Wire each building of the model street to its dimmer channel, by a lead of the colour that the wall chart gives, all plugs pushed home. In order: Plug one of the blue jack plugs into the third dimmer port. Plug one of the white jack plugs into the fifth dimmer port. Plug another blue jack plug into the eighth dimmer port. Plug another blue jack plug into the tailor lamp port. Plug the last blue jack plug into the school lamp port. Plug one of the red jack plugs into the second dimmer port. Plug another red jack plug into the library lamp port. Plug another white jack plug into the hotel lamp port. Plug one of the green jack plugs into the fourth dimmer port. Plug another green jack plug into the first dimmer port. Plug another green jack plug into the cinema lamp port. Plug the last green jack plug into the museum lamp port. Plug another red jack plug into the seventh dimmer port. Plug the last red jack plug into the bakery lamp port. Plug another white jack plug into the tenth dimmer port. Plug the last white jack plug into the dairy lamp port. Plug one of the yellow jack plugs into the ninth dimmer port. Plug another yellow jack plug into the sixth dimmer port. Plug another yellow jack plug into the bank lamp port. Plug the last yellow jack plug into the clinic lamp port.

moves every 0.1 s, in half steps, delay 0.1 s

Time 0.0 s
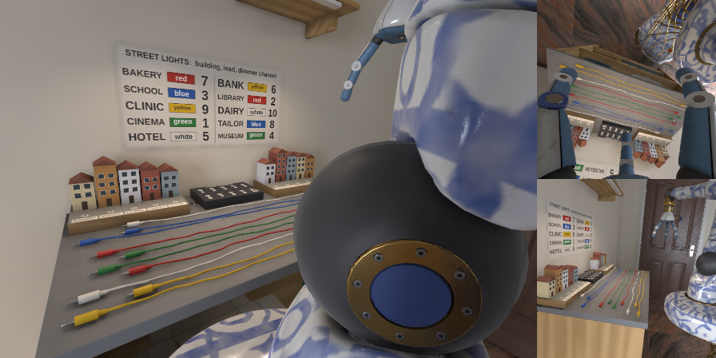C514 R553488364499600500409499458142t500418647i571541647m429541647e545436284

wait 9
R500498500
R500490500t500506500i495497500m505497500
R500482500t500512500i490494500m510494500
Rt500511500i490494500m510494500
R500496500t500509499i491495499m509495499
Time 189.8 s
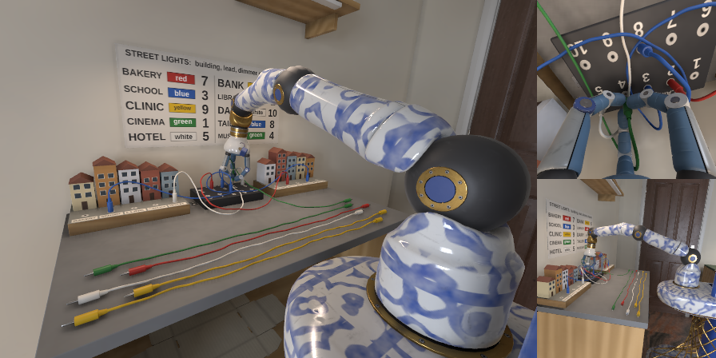C514 R471555463488599505402488518007t500490643i511502632m487503632e514487387

R497510506
R499508504
R500508502
R500510500
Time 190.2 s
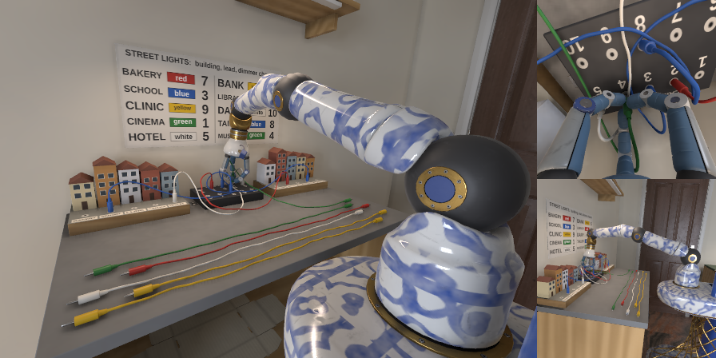C514 R471557464488599505402488518007t500490643i511502632m487503632e514490388

R500512500
R500512500
R500512500
hold
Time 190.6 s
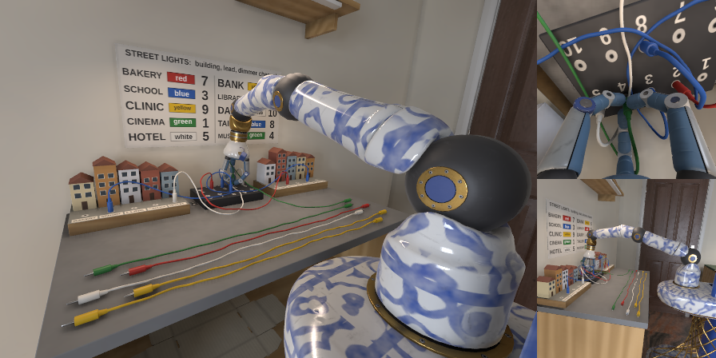C514 R471559463488599505402487518007t500490643i511502632m487503632e514490388

hold
R500502500t500503490i496501501m505500501
R500498500t500494490i501505501m501504501
Rt500488489i507509500m496507500
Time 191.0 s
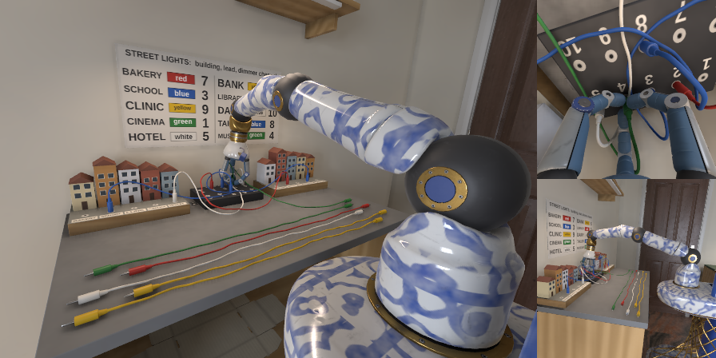C514 R471559463488599505402487518007t500490639i511503633m487504633e514490388

R500498500t500487491i508510499m495509499
R498490502503500496500t500494498i507507499m495508498
R498480502507502493500t500500502i502501500m497502500
R496478501510502492500i500498500m499499500
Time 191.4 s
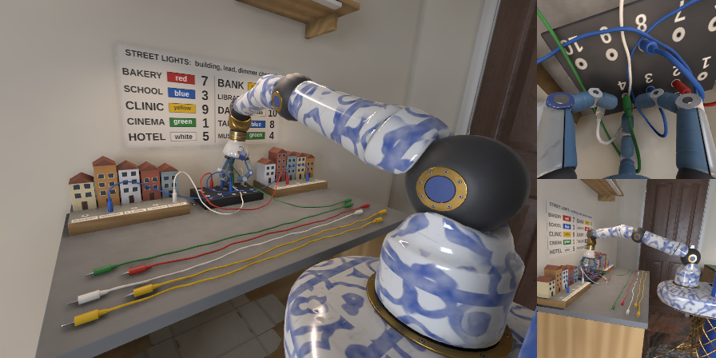C514 R471557464490599506402489518027t500478629i519513632m483512632e514490388

R496478501507500493500m499498501
R498486502505500495500
hold
hold
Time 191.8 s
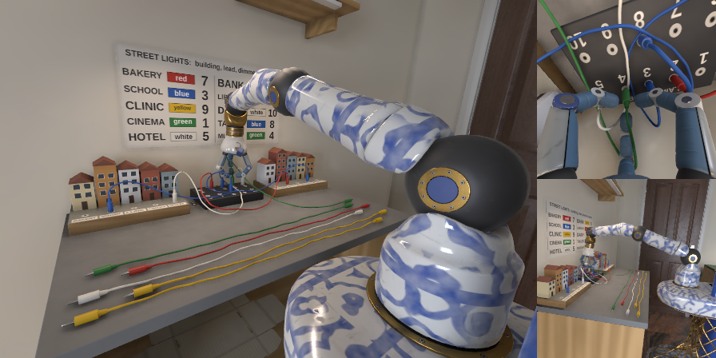C514 R470554464494599511402492518024t500480632i518510632m483509632e512488385

hold
hold
hold
R500500498498498500500t500504500i496498500m504498500
hold
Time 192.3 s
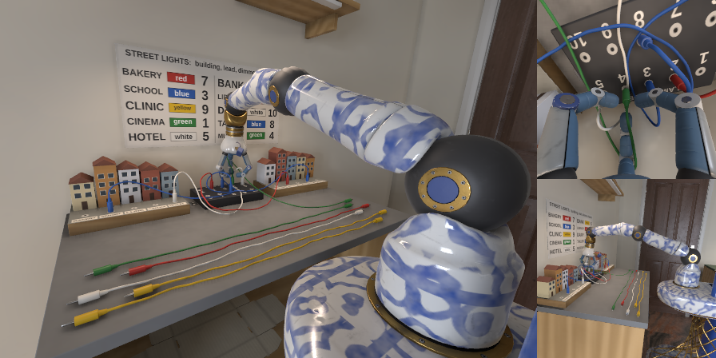C514 R470554464494599511402492518024t500480632i518510632m483509633e511487385

R500502500t500504500i496498500m505498500
Rt500504500i496498500m505498500
Ri496498500m505498500
R500500500t500504500i496498500m504498500
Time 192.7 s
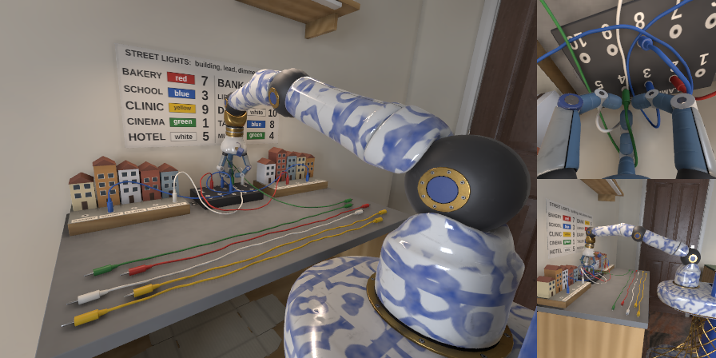C514 R470554464494599510402493517013t500485632i513508632m488507633e512488385

R500502500t500504500i496497500m504497500
R500504500t500504500i496497500m504497500
R502508498t500504500i496497500m505497500
R500510498t500499500i498499500m500500499
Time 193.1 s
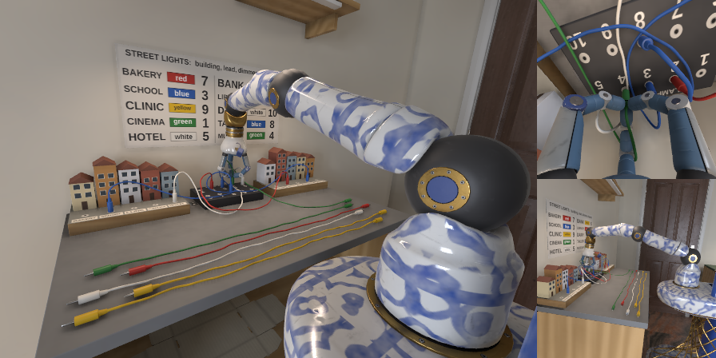C514 R470555464494599510402493517004t500489632i509505633m492504633e512488386

R500516500t500506496i492496494m509495493
R500522500t500512492i485491487m516491486
R502522500t500516489i480488481m521488480
R500524502t500516489
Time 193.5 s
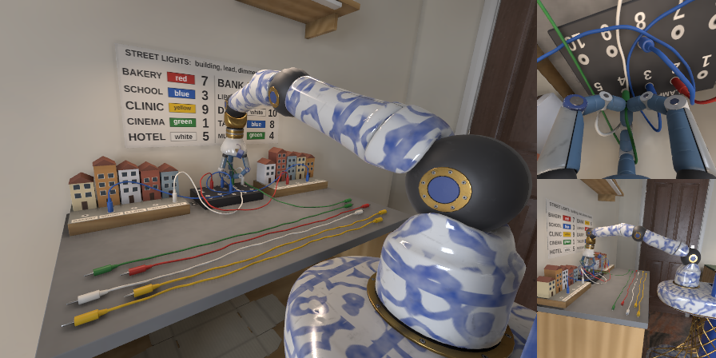C514 R470556464494599511402492517003t500490631i508505632m493504632e511488385

R500524502498500500500
hold
hold
hold
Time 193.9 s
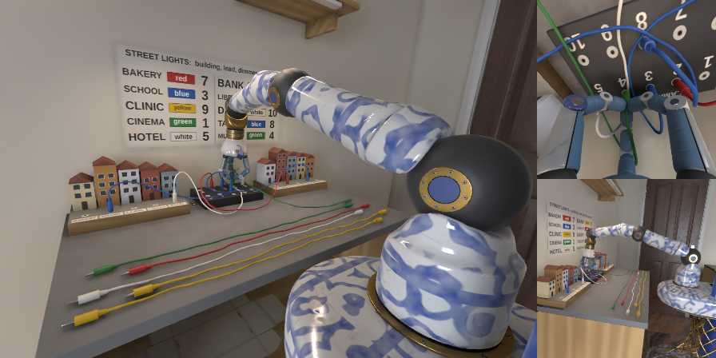C514 R470556464494599510402492517003t500490631i508505631m493504632e512488385

hold
R498522500
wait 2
R500524502
hold
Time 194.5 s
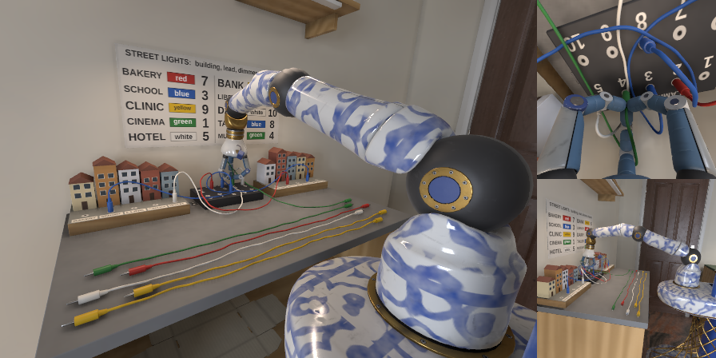C514 R470556464494599511402492517003t500490631i508505631m493504632e511488385

hold
R498526500
hold
hold
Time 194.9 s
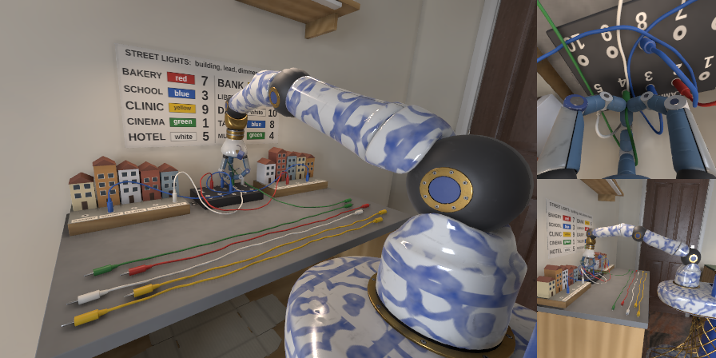C514 R470556464494599511402492517003t500490631i508505631m493504632e511488385

hold
R500512500t500513491i482489484m519489483
R500502500t500504496i492495493m508495492
R500498500t500493501i505502500m495503499
Rt500490501i510505501m490506500
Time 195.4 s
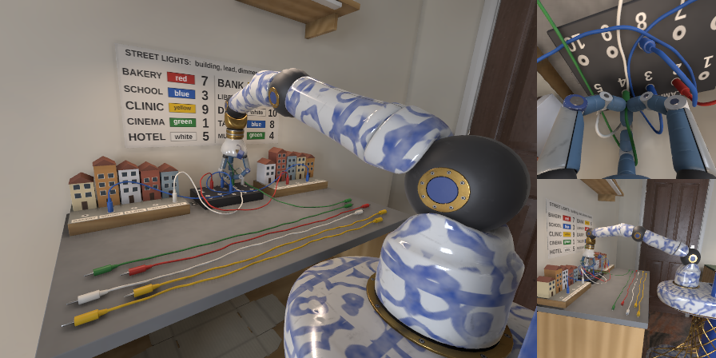C514 R470556464494599510402492517003t500489631i508505631m492504631e512488385

R500494498t500489503i511506502m488507502
R500490500t500494501i507504502m492505502
R500490502t500498500m497502501
R500492502
